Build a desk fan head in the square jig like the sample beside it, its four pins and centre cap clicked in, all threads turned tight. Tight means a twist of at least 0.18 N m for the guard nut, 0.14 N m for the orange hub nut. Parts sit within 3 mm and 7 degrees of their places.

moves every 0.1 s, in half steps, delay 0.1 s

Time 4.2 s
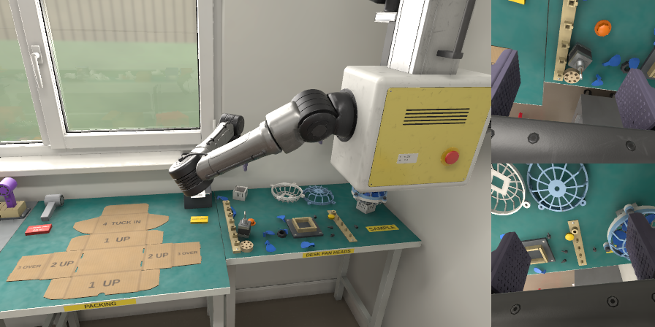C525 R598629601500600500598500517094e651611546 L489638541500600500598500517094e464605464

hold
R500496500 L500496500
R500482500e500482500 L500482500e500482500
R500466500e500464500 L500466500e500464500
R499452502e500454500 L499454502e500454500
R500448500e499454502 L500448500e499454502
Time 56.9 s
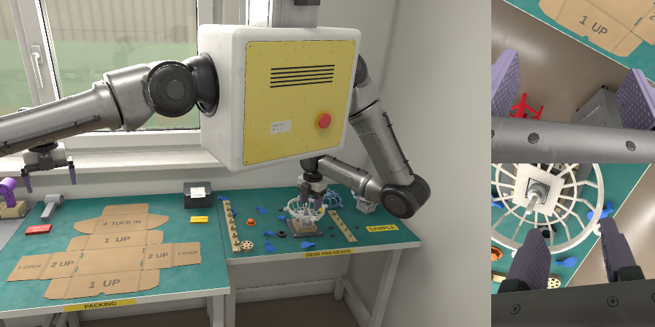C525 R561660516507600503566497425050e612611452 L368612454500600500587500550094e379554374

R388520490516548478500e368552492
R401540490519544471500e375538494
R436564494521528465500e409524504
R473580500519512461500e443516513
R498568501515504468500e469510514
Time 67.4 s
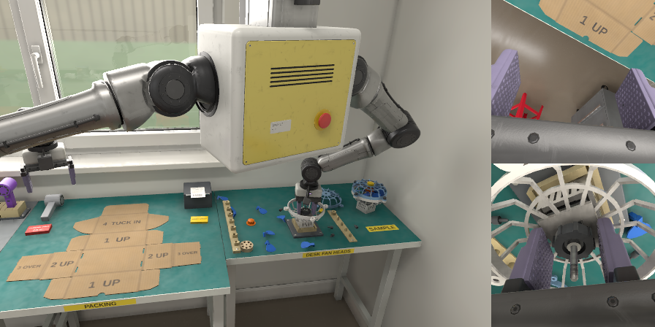C525 R563675527500600500400500495045e630583517 L368612454500600500587500550094e379554374

R500500500500402500500
R498500501500424500500
R500500500500450500482
R500500500498476501500
hold
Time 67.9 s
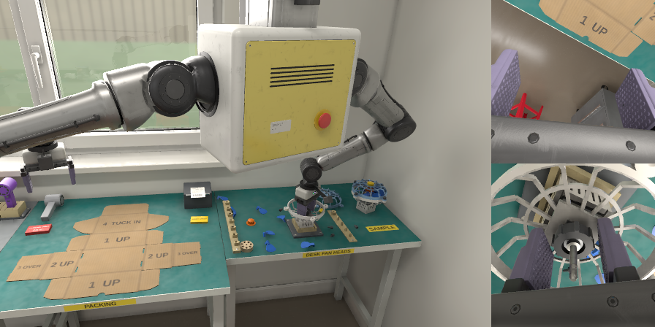C525 R563675528500600501433500426045e628580522 L368612454500600500587500550094e379554374

R500500500500500500500
R500500500
hold
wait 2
R500500500500526500500
R500500500500554500500
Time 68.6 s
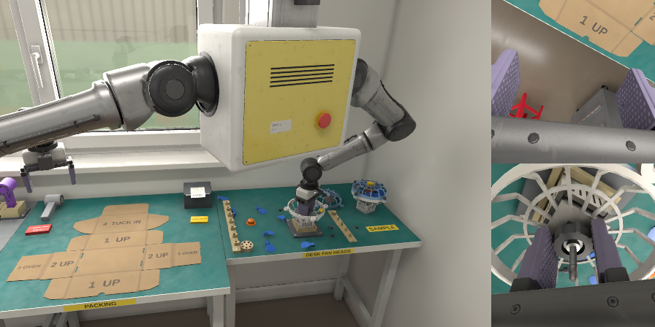C525 R563675527500600500435500424035e628580523 L368612454500600500587500550094e379554374

R500500500500580500500
R500500500500600500500e508518470
R500500500500608500500
R500500500500610500500
R500500500500610500500
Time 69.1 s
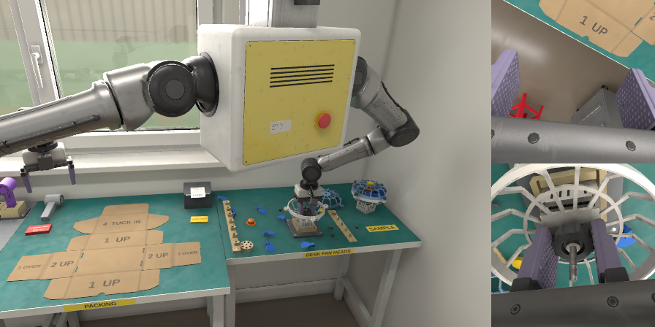C525 R563675527500600500400500491035e630583517 L368612454500600500587500550094e379554374

R500500500500610500500
R500500500500610500500
R500500500500610500500
R500500500500610500500e500528452
R500500500500610500500
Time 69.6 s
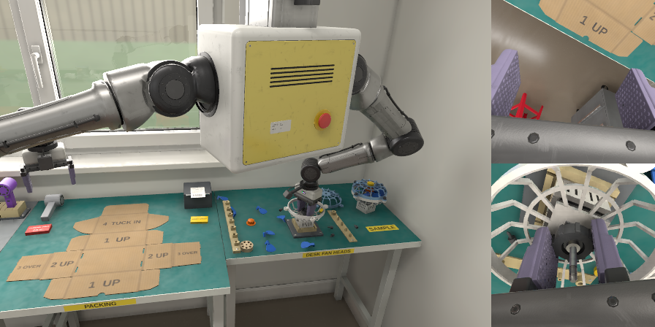C525 R563675527500600500442500581035e631589508 L368612454500600500587500550094e379554374

R500500500500610500500
R500500500500610500500
R498500501500610500500
R498500501500608500500e481542429
R498500501500610500500
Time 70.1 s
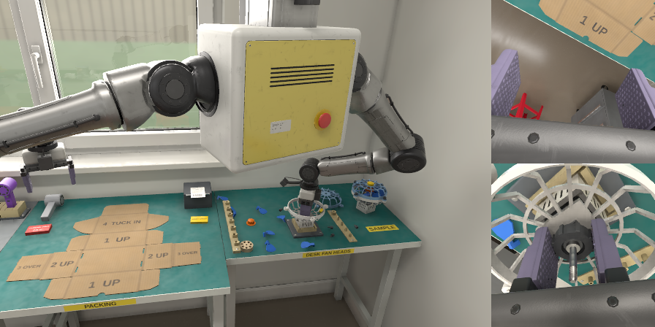C525 R563675527500600500541500591035e629597493 L368612454500600500587500550094e379554374

R500500500500610500500
R500500500500610500500
R498500501502610499500
R498500501502610499500
R501500502501610502500
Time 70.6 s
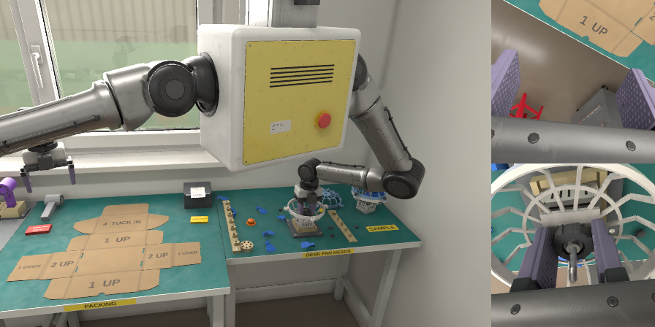C525 R563675527500600500599500511035e619609472 L368612454500600500587500550094e379554374

R501500502501610502500
R499500502502608499500
R499500502499608498500
R499500502500610500500
R500500500502610499500
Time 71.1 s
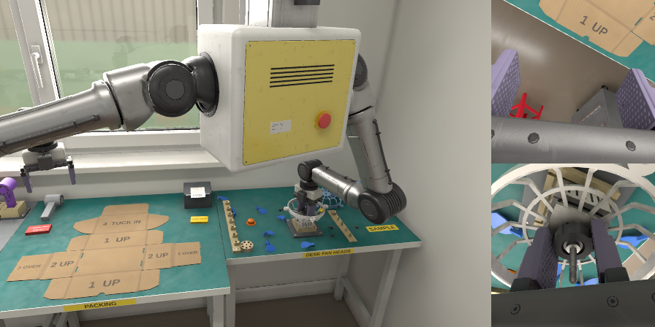C525 R563675527500600499560499420035e596620454 L368612454500600500587500550094e379554374

R500500500502610499500e394516467
R499500502500610500500
R499500502500604500500
R500500500502588499500e420502493
R500500500502566499500e470500499
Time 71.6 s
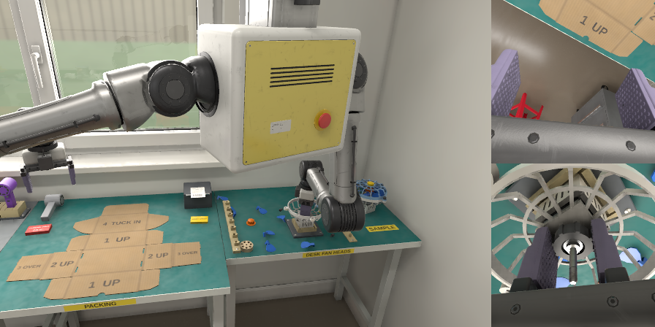C525 R563675527500600500462500407035e567624446 L368612454500600500587500550094e379554374

R501500502500536500500
hold
hold
hold
hold
hold
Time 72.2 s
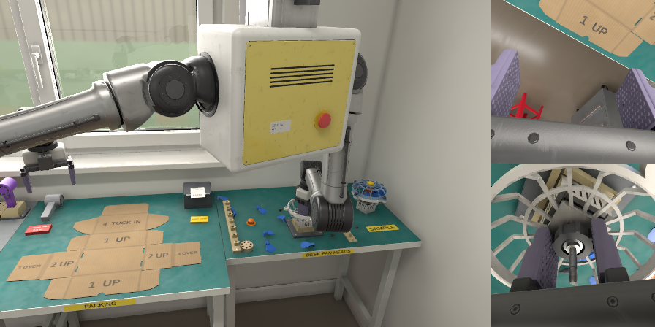C525 R563675527500600500435500424035e562624446 L368612454500600500587500550094e379554374

R500500500500500500510
hold
hold
hold
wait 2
R500500500500486500500e521500500
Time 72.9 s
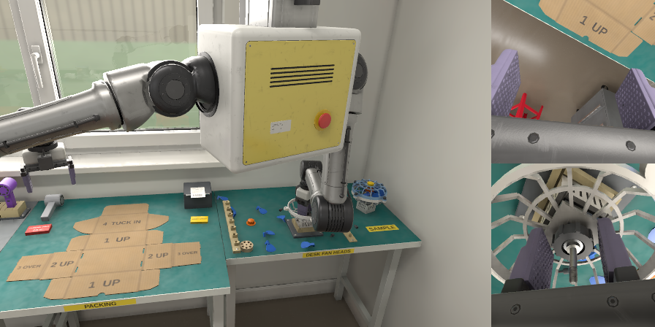C525 R563675527500600500435500424045e562624446 L368612454500600500587500550094e379554374

R500500500500462500500
R502498501500434500500
R501498502500408500500e594494513
R500500500500394500500
R502500499500392500500
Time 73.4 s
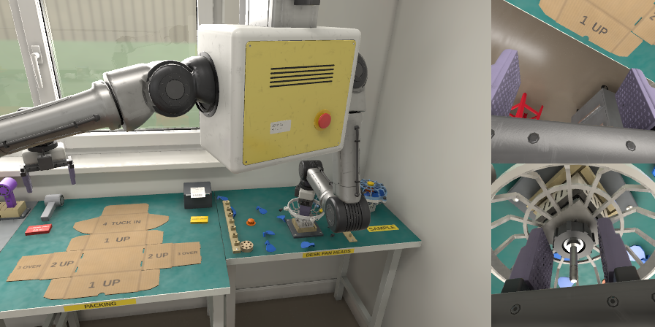C525 R562675528500600500477500403045e576623447 L368612454500600500587500550094e379554374

R500500500500390500500e608478540
R500500500500390500500
R502500499498390501500
R500500500498392501500
R498500501501390502500
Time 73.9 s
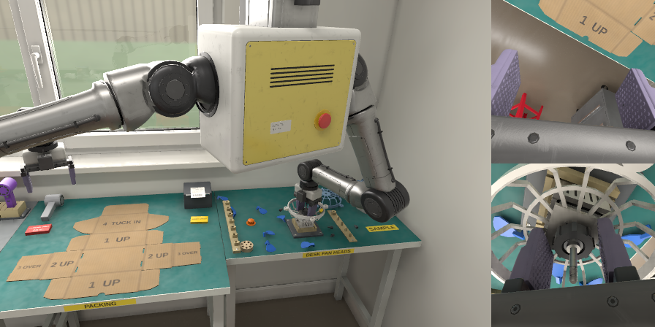C525 R563675527501600500572500431045e604617458 L368612454500600500587500550094e379554374

R501500502501390502500
R501500502498390501500
R501498502498390501500
R500498500500392500500
R500500500500392500500
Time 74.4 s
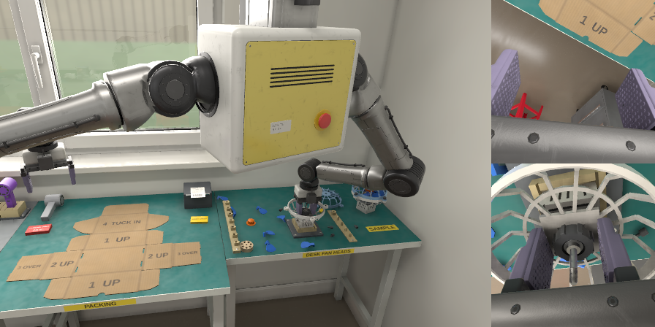C525 R563675528500600500596500527045e623606478 L368612454500600500587500550094e379554374

R500500500500390500500
R499500502500390500500
R500500500498390501500
R500500500498390501500
R500498500500392500500
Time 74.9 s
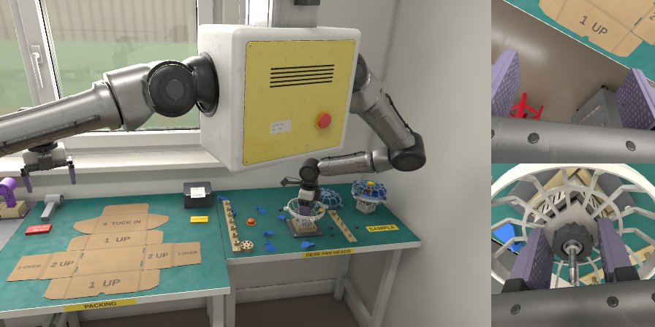C525 R563676528500600500525500597045e630595498 L368612454500600500587500550094e379554374

R500498500500392500500
R500500500500390500500
R500500500500390500500
R500500500498392501500
R498500501498390501500
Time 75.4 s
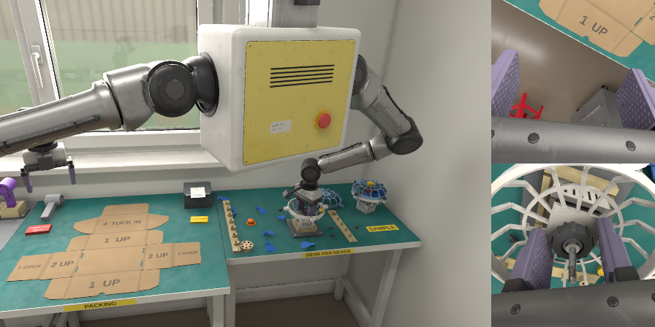C525 R563675528500600501430500571045e631587511 L368612454500600500587500550094e379554374

R500500500500388500500
R500500500500390500500
R500500500500390500500
R500500500500390500500
R500500500500402500500
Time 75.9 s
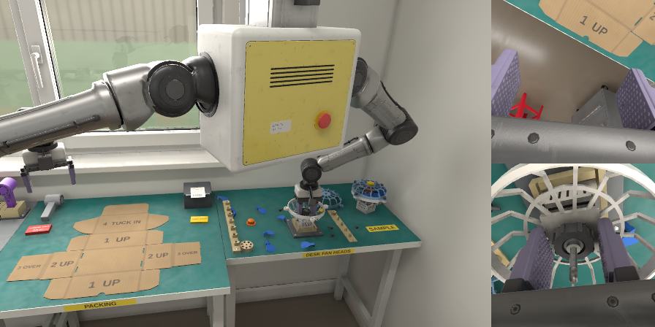C525 R563675528500600500403500475045e629582520 L368612454500600500587500550094e379554374

R500500500500422500500
R500500500500448500500
R500500500500476500500
hold
hold
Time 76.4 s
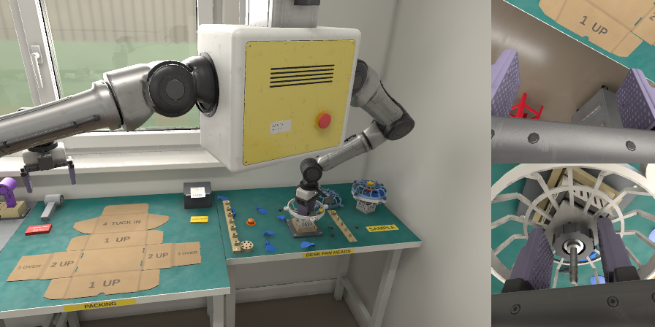C525 R563675528500600500436500423045e628580524 L368612454500600500587500550094e379554374

R500500500500502500482
hold
hold
hold
hold
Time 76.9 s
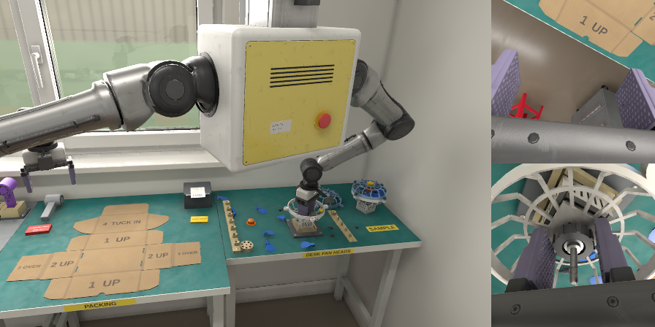C525 R563675527500600500435500424037e628580524 L368612454500600500587500550094e379554374

hold
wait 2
R500500500500524500500
R498500501500554500500
R498500501500582500500e508514477
R500500500500600500500
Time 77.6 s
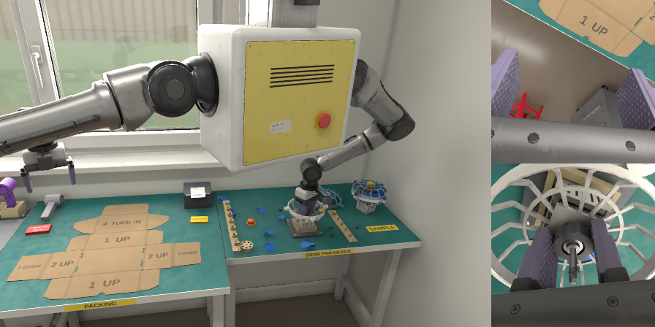C525 R563676527500600500422500438035e628580523 L368612454500600500587500550094e379554374

R500500500500608500500
R501500502500610500500
R501500502500610500500
R500500500500610500500
R500500500500610500500
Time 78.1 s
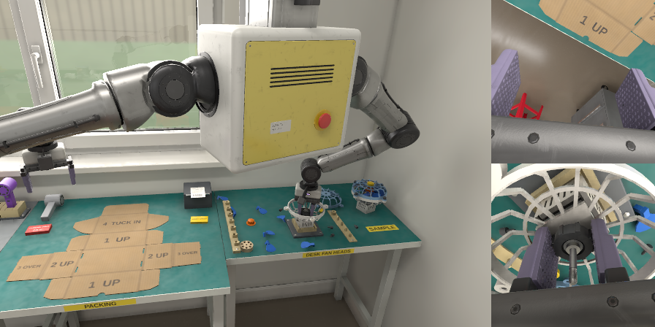C525 R563676527500600500405500532035e630585516 L368612454500600500587500550094e379554374

R500500500500610500500
R501500502500610500500e505524455
R501500502502610499500
R500500500502610499500
R500500500500610500500
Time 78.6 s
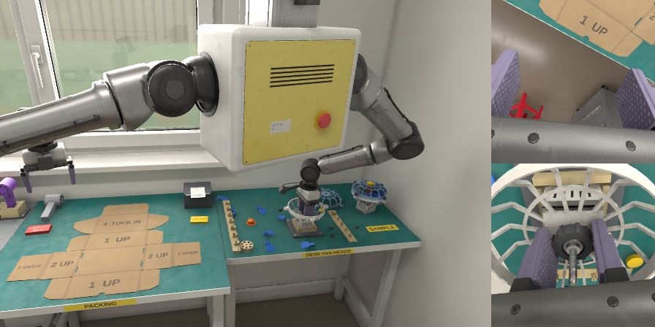C525 R563676527500600500479500598035e631591505 L368612454500600500587500550094e379554374

R501500502500610500500
R498500501500610500500
R500500500502610499500e480540427
R500500500502610501500
R500500500501610502500
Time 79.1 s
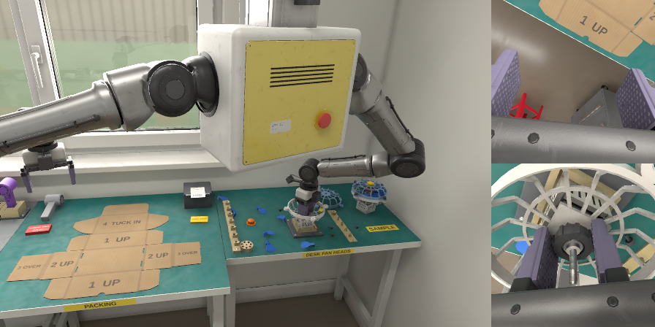C525 R563676527501600500574500567035e628600488 L368612454500600500587500550094e379554374

R498500501500608500500
R498500501500608500500
R498500501500610500500
R500500500502610499500
R500500500502610499500
